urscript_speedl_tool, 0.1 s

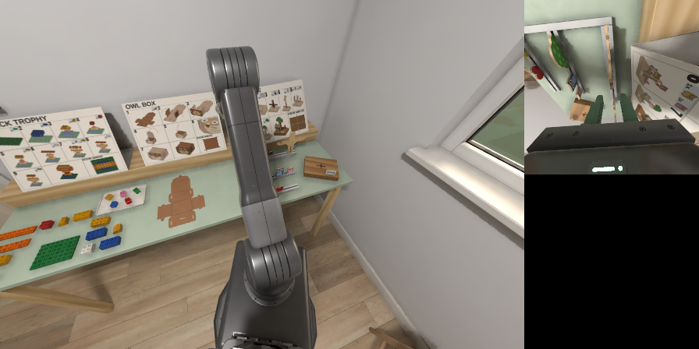R -17 526 754, 39 91 13, -33 0 94, 30. Base. Camera 711, 0 73 68, 100 0 0

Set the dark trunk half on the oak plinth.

speedl(in_tool([0.006, -0.004, 0.014, 0.00, 0.00, 0.00]), a=5)
rq_move(186)
set_base([0.000, 0.000, 0.00])
